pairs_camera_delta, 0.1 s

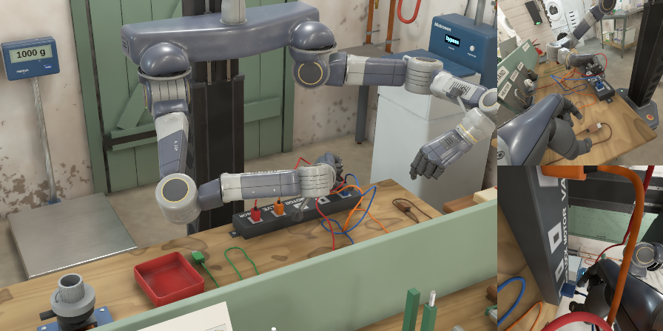R 240 43 1664, 75 25 61, -45 -49 75, 18, tips 15 23 124, 16 67 125, 6 45 74, -10 40 65, -22 40 58. L 430 18 1619, -17 67 72, 89 -21 41, 25, tips 15 -19 124, 15 -74 126, 6 -44 74, -10 -40 66, -21 -39 59. Base. Camera 900, 0 -88 -48

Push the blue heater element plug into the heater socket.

R: position x=-6 y=-10 z=-7 rotation rx=+0.0 ry=+0.0 rz=+0.1 grip=+10 thumb thumb_x=+0 thumb_y=-5 thumb_z=+0 index index_x=-1 index_y=+13 index_z=+1 middle middle_x=+0 middle_y=-1 middle_z=+2 ring ring_x=+0 ring_y=+0 ring_z=+1 little little_x=+0 little_y=+0 little_z=+0 | L: position x=-8 y=+26 z=+14 rotation rx=+3.7 ry=-1.3 rz=+1.3 grip=+1 thumb thumb_x=+0 thumb_y=+0 thumb_z=+0 index index_x=+0 index_y=+0 index_z=+0 middle middle_x=+0 middle_y=+0 middle_z=+0 ring ring_x=+0 ring_y=+0 ring_z=+0 little little_x=+0 little_y=+0 little_z=-1 | base forward=+0 left=+0 turn_left=+0.0
